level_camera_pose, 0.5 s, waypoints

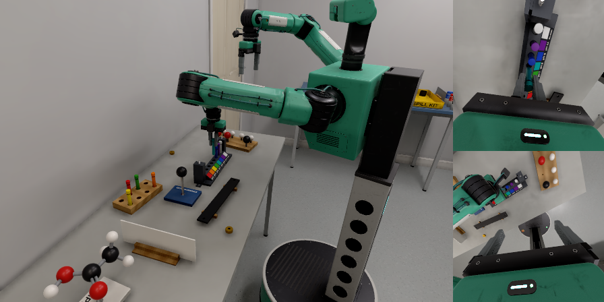R 106 246 1308, 0 100 0, 60 0 80, 110. L -53 592 1253, 0 100 0, 95 0 -32, 16. Base. Camera 722, 1 45 89, 100 -2 0
R526562577500600500560500580110 L487648563500600500595500468016 B500500500

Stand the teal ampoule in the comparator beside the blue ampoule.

R527562577500600500560500580110 L487657563500600500595500468012
